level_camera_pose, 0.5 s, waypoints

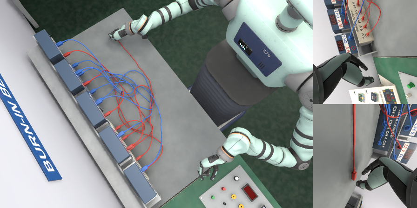R -209 1061 660, -52 61 59, -75 0 -66, 11, tips 13 22 105, 13 56 106, 5 36 63. L 207 942 -47, 1 61 -79, 100 -1 1, 13, tips 13 -21 105, 13 -58 105, 5 -37 63. Base. Camera 1094, 1 97 26, 100 -1 0
R448765415448561559425500434011t500500500i500500500m500500500 L552735238501561421600499501013t500500500i500500500m500500500 B500500500

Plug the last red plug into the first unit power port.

R448770415447562558426500432003t500507500i500493500m500500499 L552735238502561421600499501013i500500501
